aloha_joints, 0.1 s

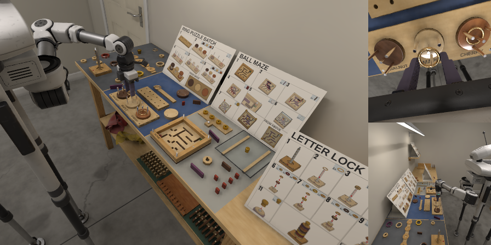R joints -79 103 81 136 74 87 122, 561 48 96, 0 0 -100, 0 -100 0, 38. Torso joints 612. Base. Camera 181 -800 696, 49 57 -66, 78 -63 4
[-1.373, 1.797, 1.407, 2.377, 1.297, 1.520, 2.124, 0.35, 0.612, 0.000, 0.000, 0.000]

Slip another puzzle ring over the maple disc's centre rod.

[-1.373, 1.803, 1.422, 2.378, 1.304, 1.505, 2.130, 0.26, 0.612, 0.000, 0.000, 0.000]
